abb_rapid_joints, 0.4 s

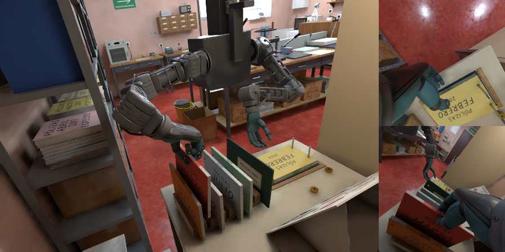R joints 78 73 -67 57 122 -102 -92, 489 -560 221, 1 7 -100, 13 99 7, 4, tips 15 37 124, 24 56 125, 7 57 125, -10 42 57. L joints 48 1 -78 103 28 -100 -101, 416 -134 62, 85 -15 -51, 51 -1 86, 40, tips 15 -19 124, 21 -75 126, 4 -74 125, -12 -75 121. Torso joints 303. Base. Camera 918 -785 569, -78 43 -45, 54 83 -12
T_ROB_R: MoveAbsJ [78.3,72.7,-66.9,57.5,122.0,-102.2,-91.7], vmax, fine, tool0;
T_ROB_R: g_MoveTo 4.2;
T_ROB_R: Set_thumb [14.9,37.4,124.2];
T_ROB_R: Set_index [24.5,56.4,125.2];
T_ROB_R: Set_middle [6.7,56.7,125.2];
T_ROB_R: Set_ring [-10.1,41.7,57.0];
T_ROB_L: MoveAbsJ [48.4,0.7,-77.7,103.2,27.9,-99.9,-100.8], vmax, fine, tool0;
T_ROB_L: g_MoveTo 40.1;
T_ROB_L: Set_thumb [15.1,-19.4,124.1];
T_ROB_L: Set_index [20.7,-74.6,125.6];
T_ROB_L: Set_middle [4.1,-74.5,125.4];
T_ROB_L: Set_ring [-12.2,-75.1,121.2];
Set_torso [303.1];
Set_base [0.0,0.0,0.0];

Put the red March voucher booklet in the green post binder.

T_ROB_R: MoveAbsJ [89.8,71.5,-67.9,62.2,117.4,-106.4,-75.8], vmax, fine, tool0;
T_ROB_R: g_MoveTo 0.0;
T_ROB_R: Set_thumb [18.5,66.8,110.0];
T_ROB_R: Set_index [21.0,42.7,119.5];
T_ROB_R: Set_middle [5.2,41.8,117.3];
T_ROB_R: Set_ring [-10.1,42.3,55.7];
T_ROB_L: MoveAbsJ [50.9,0.2,-85.8,109.0,15.2,-102.8,-94.5], vmax, fine, tool0;
T_ROB_L: Set_thumb [15.4,-19.7,124.1];
T_ROB_L: Set_index [20.7,-75.0,125.4];
T_ROB_L: Set_middle [4.1,-75.0,125.5];
T_ROB_L: Set_ring [-12.2,-75.0,121.3];
Set_base [-0.1,0.1,0.0];
